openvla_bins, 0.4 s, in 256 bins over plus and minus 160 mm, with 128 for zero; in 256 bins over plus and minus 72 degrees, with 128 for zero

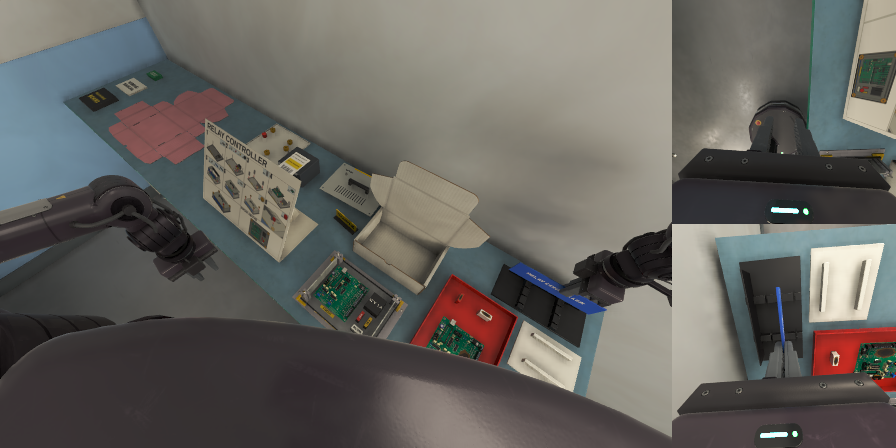R 579 166 606, 0 52 85, -61 68 -41, 1. L -334 121 625, 0 53 85, 73 -58 36, 30. Base. Head 10 58. Camera 742, 0 -53 -85

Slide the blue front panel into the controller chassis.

42 133 122 128 128 128 1 128 128 128 128 128 128 69 128 128 128 128 128
